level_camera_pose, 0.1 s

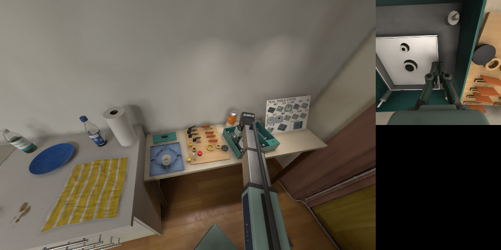R 366 739 584, -1 100 -1, -96 -1 -27, 2. Base. Camera 789, 0 70 72, 100 0 0
R591685396499600499404499473002 B500500500

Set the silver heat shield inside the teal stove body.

R591686396500600499404499473000
